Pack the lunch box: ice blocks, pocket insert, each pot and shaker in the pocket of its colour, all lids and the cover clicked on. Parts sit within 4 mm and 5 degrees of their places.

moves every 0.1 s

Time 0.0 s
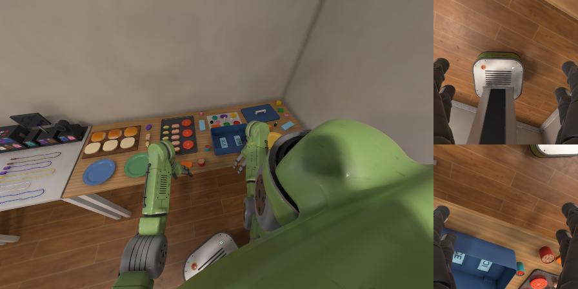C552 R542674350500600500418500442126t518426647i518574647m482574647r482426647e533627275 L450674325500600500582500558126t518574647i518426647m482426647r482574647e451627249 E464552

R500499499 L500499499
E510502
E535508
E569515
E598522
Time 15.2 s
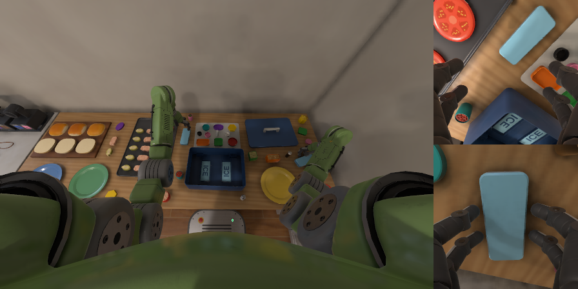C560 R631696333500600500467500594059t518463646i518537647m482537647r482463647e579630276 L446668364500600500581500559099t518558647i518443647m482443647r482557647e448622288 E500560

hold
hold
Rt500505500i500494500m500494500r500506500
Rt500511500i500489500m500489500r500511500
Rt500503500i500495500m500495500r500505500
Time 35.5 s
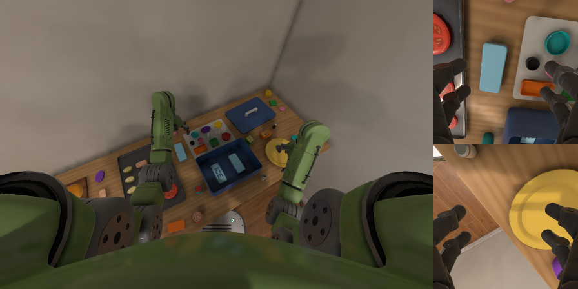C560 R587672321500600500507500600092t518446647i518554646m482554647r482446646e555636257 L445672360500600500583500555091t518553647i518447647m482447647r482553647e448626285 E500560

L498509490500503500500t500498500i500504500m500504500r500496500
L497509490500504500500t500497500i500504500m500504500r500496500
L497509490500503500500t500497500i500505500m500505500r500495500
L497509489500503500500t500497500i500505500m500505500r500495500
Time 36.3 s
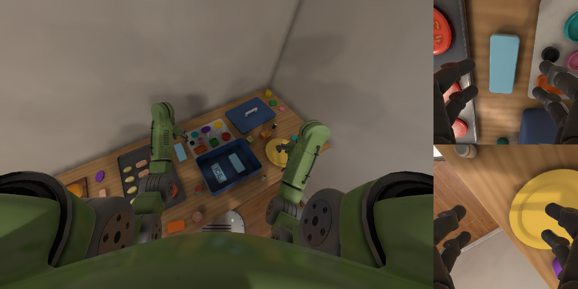C560 R587672322500600500507500600092t518446647i518554646m482554647r482446646e555636257 L444680353500600500589500546072t518545647i518457647m482457647r482543647e448630277 E500560

L497508490500503500500t500497500i500505500m500505500r500495500
L498508490500503500500t500496500
L498507492t500495500
L499504494500502500500t500495500
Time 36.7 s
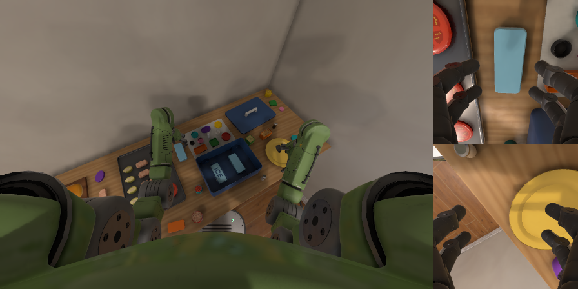C560 R587672322500600500507500600092t518446647i518554646m482554647r482446646e555636257 L443683349500600500590500543063t518540647i518462647m482462647r482538647e448632273 E500560

Lt500495499i500509499m500509499r500491499
Lt500499500i500501500m500501500r500499500
hold
L500501500
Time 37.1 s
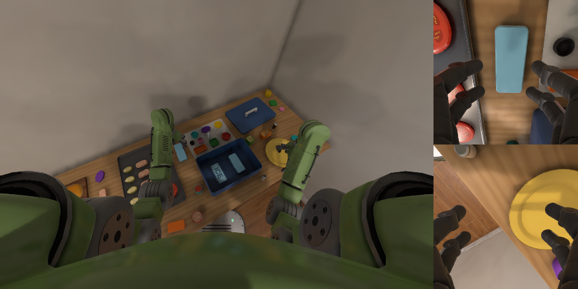C560 R587672322500600500507500600092t518446647i518554646m482554647r482446646e555636257 L443684349500600500591500542057t518537647i518464646m482464646r482536646e448632272 E500560

L501508500
L503517500
L504526500501500500500
L504529500
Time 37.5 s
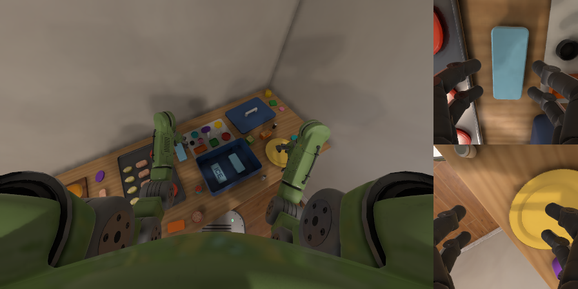C560 R587672322500600500507500600092t518446647i518554646m482554647r482446646e555636257 L444690349500600500591500542059t518538647i518463647m482463647r482537647e448634272 E500560

L503524500
L501516500
L500508499
hold
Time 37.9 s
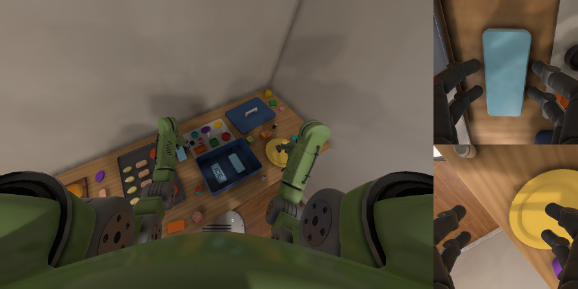C560 R587672322500600500507500600092t518446647i518554646m482554647r482446646e555636257 L444698349500600500591500542059t518538647i518463647m482463647r482537647e448636272 E500560

hold
Lt500497500i500503500m500503500r500497500
Lt500491500i500508500m500508500r500492500
Lt500494500i500504500m500504500r500496500
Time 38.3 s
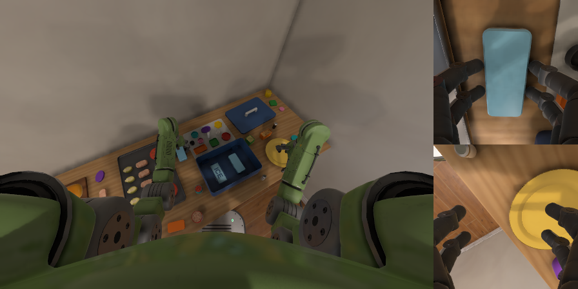C560 R587672322500600500507500600092t518446647i518554646m482554647r482446646e555636257 L444698349500600500591500542049t518532647i518467647m482467647r482533647e448636272 E500560

Lt500493498i500510498m500510498r500490498
Lt500486496i500522494m500522494r500478494
Lt500478493i500533489m500533489r500467489
Lt500477493i500533488m500533488r500467488
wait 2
L500489499
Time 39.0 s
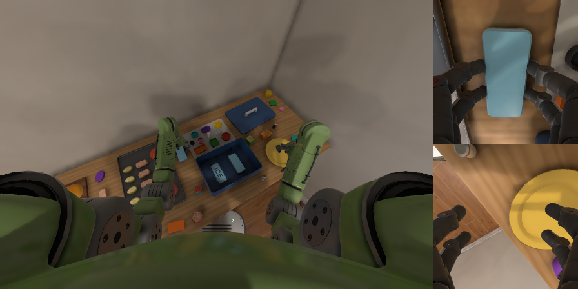C560 R587672322500600500507500600092t518446647i518554646m482554647r482446646e555636257 L444698349500600500591500542044t518530646i518471646m482470646r482530646e448636272 E500560

L502477498
L510464493
L519457488
L530457482500499500500
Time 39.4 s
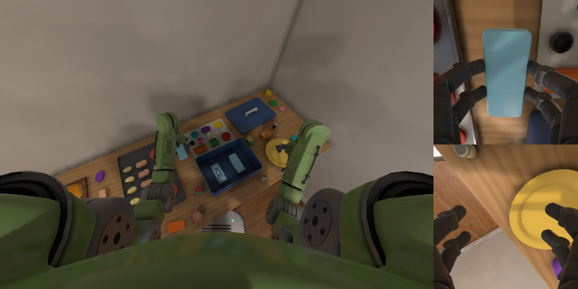C560 R587672321500600500507500600092t518446647i518554646m482554647r482446646e555636256 L448686347500600501591500542044t518530646i518471646m482470646r482530646e450634270 E500560

L538463477499498499500
L544474473499498499500
L548483472
L550491471499499500500
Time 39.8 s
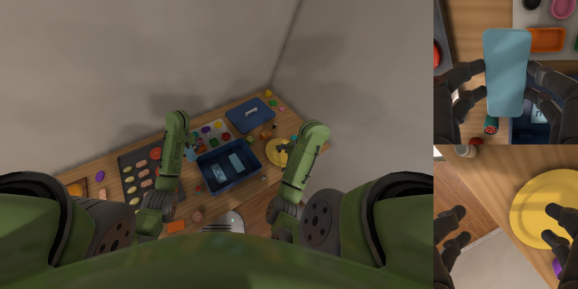C560 R587672322500600500507500600092t518446647i518554646m482554647r482446646e555636257 L465674337500600501590499544044t518530646i518471646m482470646r482530646e453632263 E500560

L551495470
L551497469
L551499470500499499500
L549500471
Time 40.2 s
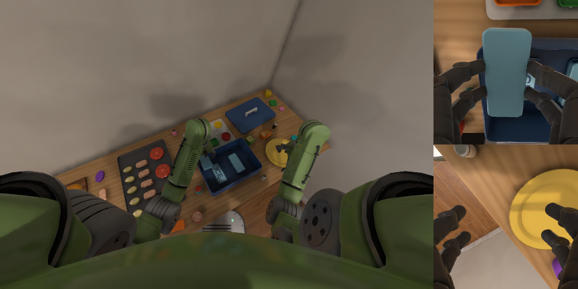C560 R587672322500600500507500600092t518446647i518554646m482554647r482446646e555636257 L486673325500600501589500545044t518530646i518471646m482470646r482530646e455633257 E500560

L544500473
L533499479499499499500
L522500486
L510500493
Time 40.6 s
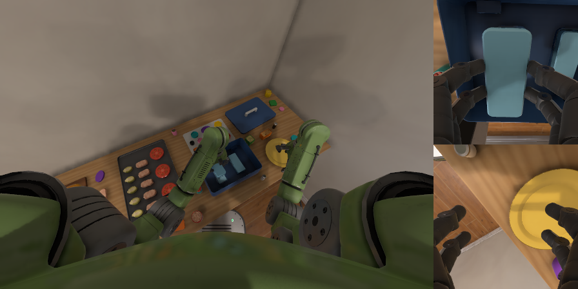C560 R587672322500600500507500600092t518446647i518554646m482554647r482446646e555636257 L500673317500600501589500546044t518530646i518471646m482470646r482530646e458633256 E500560

L503500497500500500500
hold
hold
L501508501500501500500
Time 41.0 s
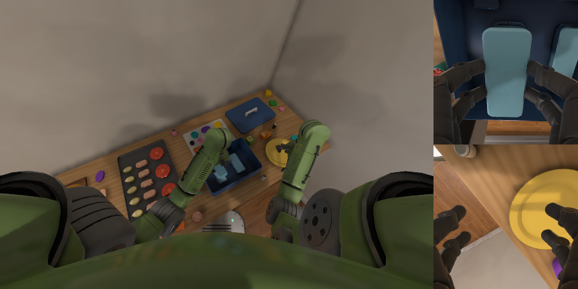C560 R587672322500600500507500600092t518446647i518554646m482554647r482446646e555636257 L501673316500600501589500546044t518530646i518471646m482470646r482530646e458634256 E500560

L503517502
L502526501501501500500
L500531499
L499534498
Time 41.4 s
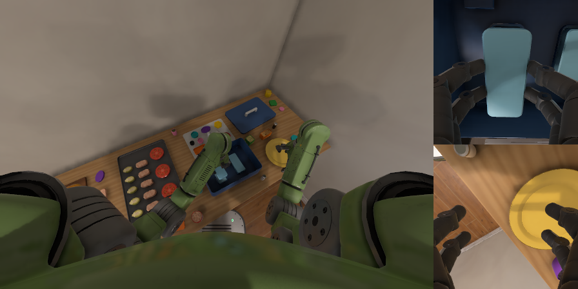C560 R587672322500600500507500600092t518446647i518554646m482554647r482446646e555636257 L502683317499600501589500545044t518530646i518471646m482470646r482530646e458638255 E500560

L500532499500500499500
L500526499
L499520499
L499514499
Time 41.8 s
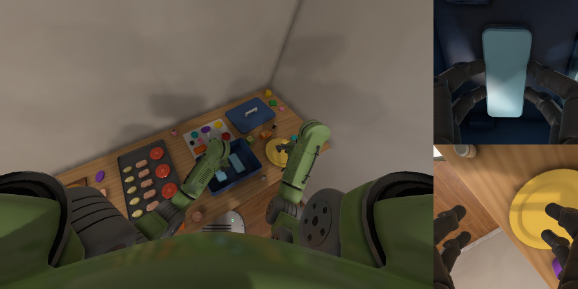C560 R587672322500600500507500600092t518446647i518554646m482554647r482446646e555636257 L502694317500600501589500545044t518530646i518471646m482470646r482530646e457641254 E500560

L499510499t500483495i500524492m500525492r500475492
L500505500t500494498i500509498m500509498r500491498
L499502499t500501500i500499500m500499500r500501500
Lt500501500i500499500m500499500r500501500
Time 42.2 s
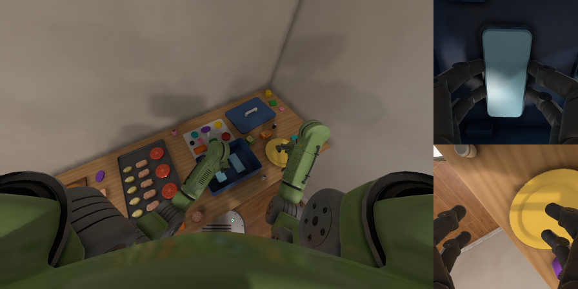C560 R587672322500600500507500600092t518446647i518554646m482554647r482446646e555636257 L502697317500600501589499545046t518531646i518469646m482469646r482531646e457641254 E500560

Lt500501500i500498500m500498500r500501500
Lt500502500i500498500m500498500r500501500
Lt500503500i500497500m500497500r500503500
Lr500503500
Li500498500r500502500
hold
Li500499500m500499500
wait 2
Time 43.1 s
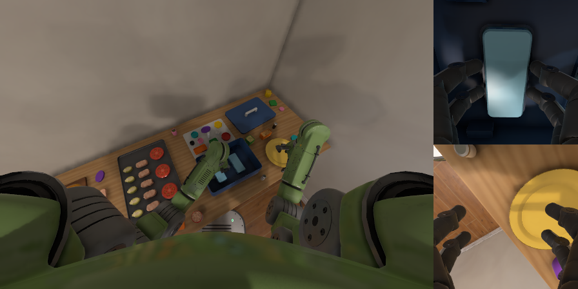C560 R587672322500600500507500600092t518446647i518554646m482554647r482446646e555636257 L502697317500600501589499545054t518535646i518465646m482465646r482535646e456641254 E500560

R508499493t500501499i500499500m500499500r500501500 L500489499
R517499486t500504499i500497500m500497500r500503500e501495494 L499476499t500501500e501499501
R528499476t500504500i500495501m500496501r500505501e500496495 L499461500e503493505
R535499469t500510500i500485500m500486500r500515500 L499453501
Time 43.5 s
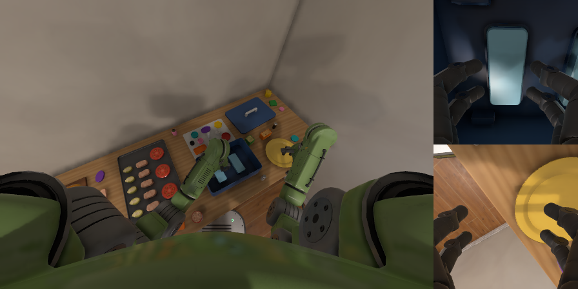C560 R594673317500600500506500600087t518449646i518552647m482552647r482448647e555635255 L502689317501600501589499545055t518536646i518465646m482465646r482535646e457641254 E500560

R540499463t500502500i500496500m500496500r500504500 L497457509t500496500i500505500m500505500r500495500
R540500460t500501500i500497500m500497500r500503500 L494469519t500498501i500502501m500502501r500498501
R540499458t500499500i500501500r500499500 L491482532t500497500i500504500m500504500r500495500
R539499457t500502500i500498500m500497500r500502500 L489491540499499501500t500490498i500514497m500514497r500486497
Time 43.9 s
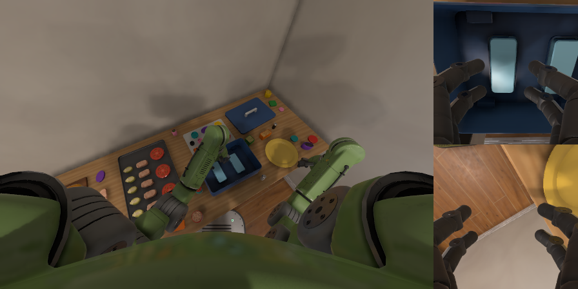C560 R610673301500600500506500600077t518453647i518545647m482546647r482455647e557635252 L500676325500600501589499545050t518533647i518468647m482468647r482532647e460636262 E500560

R536499457t500504500 L488497544t500496500i500503500m500504500r500497500
R532499460t500501500i500499500m500500499r500501500 L487499544500499500500t500494499i500507499m500507499r500493499
R524499469t500508500i500488499m500489499r500512499 L487500544t500500501i500499501m500499501r500502501
R515499479500500499500t500502500i500498500m500499500r500502500 L487500544501499500500t500498500i500503500m500503500r500497500
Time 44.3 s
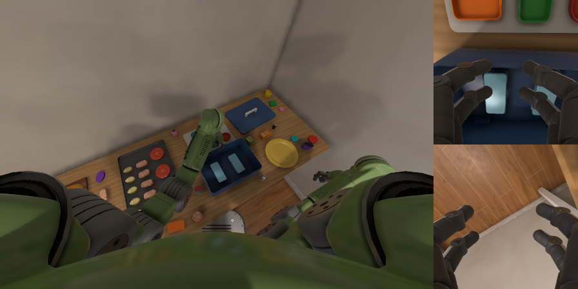C560 R623673285499600500507500600069t518457647i518541647m482542646r482459647e559634250 L495676343500600500589500546035t518526646i518476645m482476645r482524646e464632275 E500560

R506498490t500507499i500492499m500492499r500508499 L487502544501499500500t500491498i500513497m500513497r500487497
R501499496t500499500i500504500m500504500r500496500 L487503544t500497501i500503501m500503501r500497501
L487504543501499499500t500497501i500501501m500500501r500499501
L488505541t500499500i500502500m500502500r500498500
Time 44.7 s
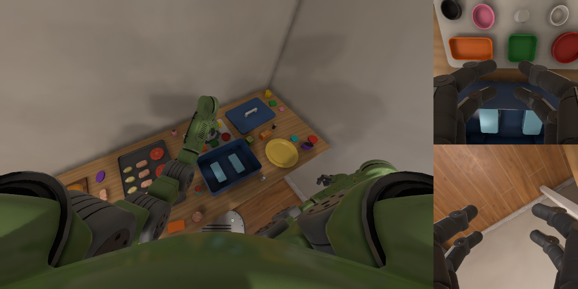C560 R625673283500600500506500600064t518459646i518540646m482540646r482460646e559634249 L490677361500600499588500547026t518522646i518481646m482481646r482519646e465627289 E500560

L490504532501499500500t500490496i500514495m500515495r500485495
L494502521t500499500i500501500m500501500r500499500
L497501510t500495499i500506498m500506498r500494498
Lt500504502i500492503m500492503r500508503
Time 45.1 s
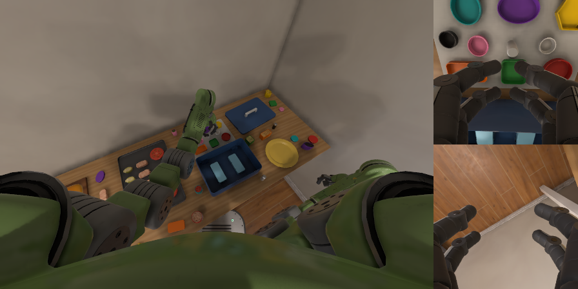C560 R625673283500600500506500600067t518458647i518541646m482542646r482458646e559634249 L488678371500600499588500548014t518517645i518487644m482487644r482513644e465622297 E500560

hold
hold
L501508501t500501501r500503501
L503518503
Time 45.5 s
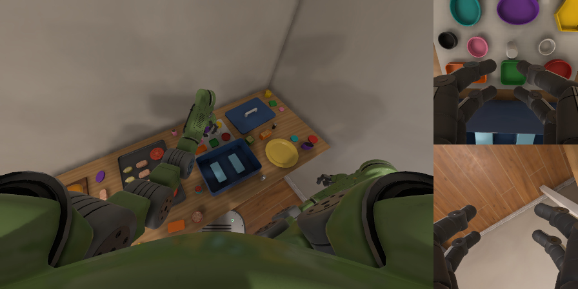C560 R625673283500600500507500600067t518458647i518541646m482542646r482458646e559634249 L488680372500600500588500548023t518520646i518481646m482481646r482519646e466622298 E500560

L504526504
L503527503t500497500i500502500m500502500r500497500
L501523501t500495500i500504500m500504500r500495500
L500516499t500495500m500504500r500495500
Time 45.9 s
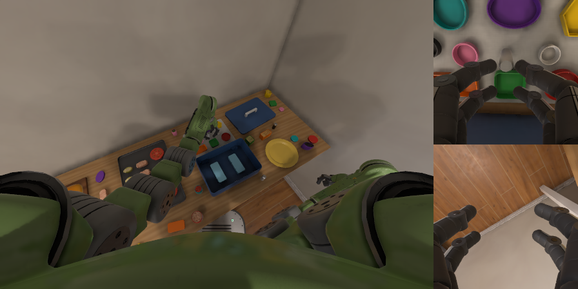C560 R625673283500600500507500600067t518458647i518541646m482542646r482458646e559634249 L489690373500600499588500548019t518517647i518482646m482483646r482517647e466622299 E500560

L499508499t500495500i500504500m500504500r500495500
Lt500499500i500499500m500504500r500495500
L499500499501500500500m500504500r500495500
Lt500501499m500504500r500495500
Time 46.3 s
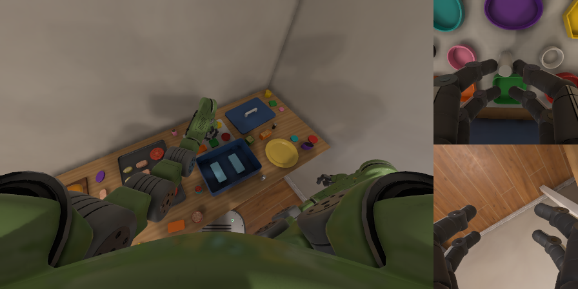C560 R625673283500600500507500600067t518458647i518541646m482542646r482458646e559634249 L489692373500600500588500548017t518515647i518483647m482487646r482511647e467623300 E500560

Lm500504500r500495500
Lm500504500r500495500
Lm500505500r500496500
Lm500505500
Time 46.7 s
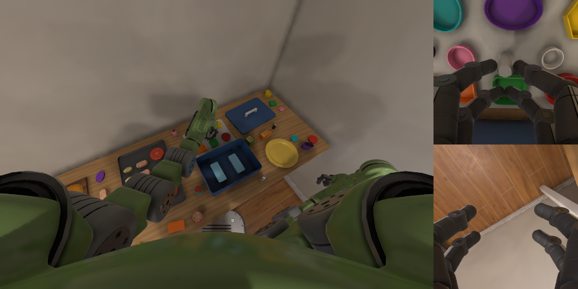C560 R625673283500600500507500600067t518458647i518541646m482542646r482458646e559634249 L489693373500600500588500548018t518516646i518482646m482492647r482506647e467623299 E500560

Lt500496499i500506498m500506497r500493497
Lt500486494i500521491m500519489r500479488
Lt500500501i500501500m500502499r500497499
Lt500492496i500513495m500515493r500484492
Lt500482492i500526488m500528484r500472483
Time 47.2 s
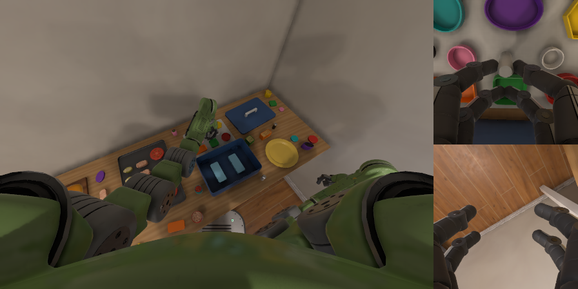C560 R625673283500600500507500600067t518458647i518541646m482542646r482458646e559634249 L489693373500600500588500548013t518514646i518485646m482494646r482504647e467623299 E500560

Lt500476487i500534481m500535476r500465475
hold
Lt500477487m500534477r500465475
hold
Lt500477488
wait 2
L499488499
L499476499
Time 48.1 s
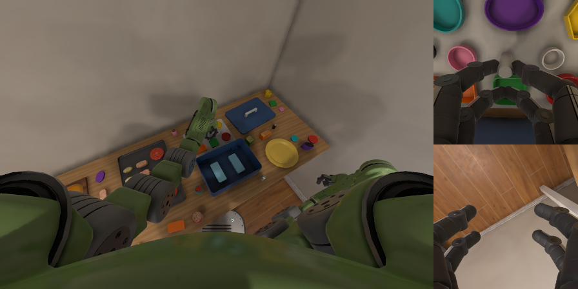C560 R625673283500600500507500600067t518458647i518541646m482542646r482458646e559634249 L489690373500600500588500548011t518513645i518486646m482495646r482504646e467623299 E500560

L499460500
L499451498
L501453496
L502464493500499500500
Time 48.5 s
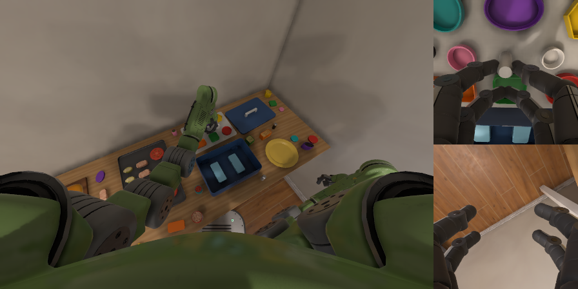C560 R625673283500600500507500600067t518458647i518541646m482542646r482458646e559634249 L490673372500600501588499548011t518513645i518486646m482495646r482504646e466620299 E500560

L502478492499493500500
L503486493499486500500
L503493493500481500500
L503495493500480500500
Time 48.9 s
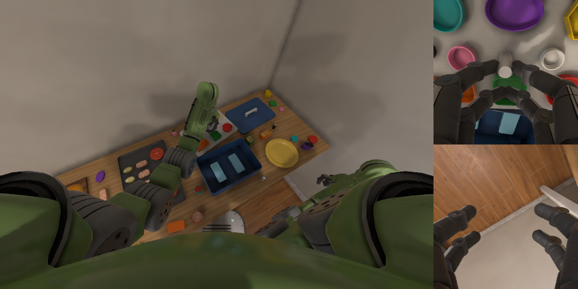C560 R625673283500600500507500600067t518458647i518541646m482542646r482458646e559634249 L491668369500600501576499565011t518513645i518486646m482495646r482504646e467620297 E500560

L503495491500480500500
L503495490500480500500
L504496489500480500500
L504497489500480500500
